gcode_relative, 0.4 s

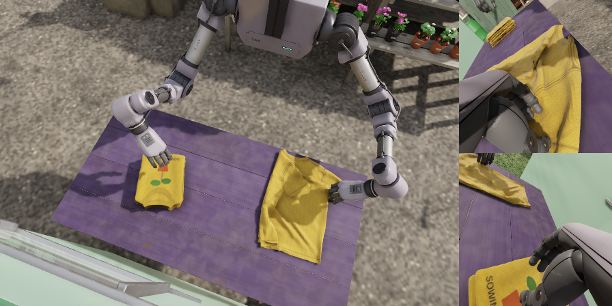R 577 -256 159, 3 6 -100, 50 86 7, 36, tips 15 21 124, 23 73 125, 5 72 125, -13 73 122, -34 74 110. L 445 430 20, 0 -3 -100, -21 98 -3, 33, tips 15 -23 124, 23 -71 125, 5 -71 126, -13 -71 122, -33 -72 109. Base. Camera 908 110 1138, -39 -13 -91, -33 94 1

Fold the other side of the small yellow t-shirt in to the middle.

T2 G91 G1 X0.7 Y-0.5 Z-4.3 A0.0 B0.0 C0.0 S33.6
